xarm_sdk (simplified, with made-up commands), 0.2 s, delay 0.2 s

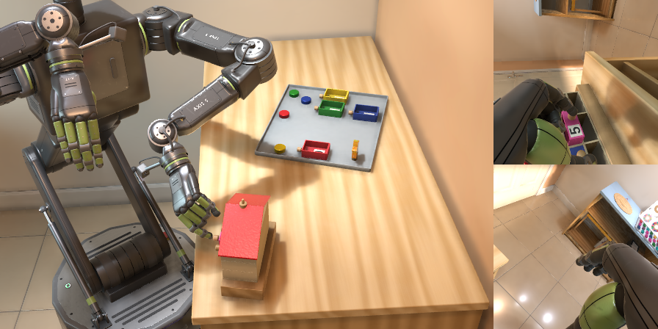R 473 -162 360, -1 0 -100, 94 -34 -1, 96, tips 15 -12 123, 21 106 124, 4 106 125, -13 107 122, -28 104 102. L 529 39 83, 51 47 -72, -68 73 0, 36, tips 15 -11 124, 15 -82 125, 7 -43 74, -10 -40 66, -21 -39 60. Base. Camera 1395 -447 1000, -66 45 -61, 59 81 -4
right.set_servo_cartesian([472.8, -162.0, 359.7, -179.7, 0.0, 70.2])
right.set_gripper_position(850)
right.move_thumb(15.0, -12.0, 123.1)
right.move_index(21.1, 105.6, 124.2)
right.move_middle(4.0, 106.3, 125.3)
right.move_ring(-12.5, 106.7, 121.6)
right.move_little(-28.1, 104.4, 102.2)
left.set_servo_cartesian([528.7, 38.7, 83.3, -179.8, 43.9, -136.8])
left.set_gripper_position(322)
left.move_thumb(14.9, -11.4, 124.3)
left.move_index(14.9, -82.0, 125.4)
left.move_middle(6.6, -43.5, 74.1)
left.move_ring(-10.1, -40.5, 65.7)
left.move_little(-21.5, -39.0, 59.9)
base.move(0.0, 0.0, 0.0)

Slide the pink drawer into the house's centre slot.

right.set_servo_cartesian([472.6, -162.0, 359.8, -179.7, 0.1, 70.2])
left.set_servo_cartesian([544.1, 52.3, 82.8, -179.9, 43.8, -136.8])
left.set_gripper_position(320)
left.move_thumb(14.8, -11.6, 124.3)
left.move_index(14.8, -81.9, 125.5)
left.move_middle(6.6, -43.5, 74.2)
left.move_ring(-10.2, -40.5, 65.4)
left.move_little(-21.2, -39.0, 59.9)
